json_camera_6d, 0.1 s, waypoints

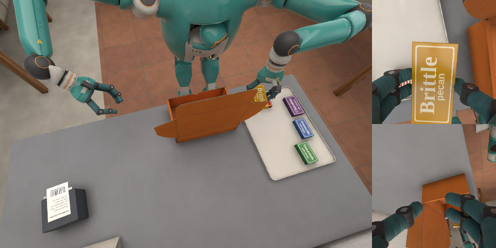R -263 -70 649, 66 40 64, 16 -90 40, 29, tips 0 -24 145, 12 23 146, -12 23 147. L 306 -118 723, 2 53 85, -100 0 2, 49, tips 0 32 145, 12 -34 146, -12 -33 146. Base. Camera 753, -1 -40 -92
{"right": {"position": [-0.263, -0.070, 0.649], "rotation": [-0.734, 0.160, 0.660, 0.161, -0.903, 0.399], "gripper": 0.029, "thumb": [0.000, -0.024, 0.145], "index": [0.012, 0.023, 0.146], "middle": [-0.012, 0.023, 0.147]}, "left": {"position": [0.306, -0.118, 0.723], "rotation": [-0.007, 0.849, -0.528, -1.000, 0.003, 0.017], "gripper": 0.049, "thumb": [0.000, 0.032, 0.145], "index": [0.012, -0.034, 0.146], "middle": [-0.012, -0.033, 0.146]}, "base": [0.000, 0.000, 0.000]}

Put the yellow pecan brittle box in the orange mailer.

{"right": {"position": [-0.262, -0.070, 0.649], "rotation": [-0.734, 0.160, 0.660, 0.162, -0.903, 0.399], "gripper": 0.030, "thumb": [0.000, -0.024, 0.145], "index": [0.012, 0.023, 0.146], "middle": [-0.012, 0.023, 0.147]}, "left": {"position": [0.272, -0.121, 0.720], "rotation": [0.143, 0.843, -0.518, -0.989, 0.142, -0.043], "gripper": 0.034, "thumb": [0.000, 0.004, 0.135], "index": [0.012, -0.009, 0.140], "middle": [-0.012, -0.009, 0.140]}, "base": [0.000, 0.000, 0.000]}
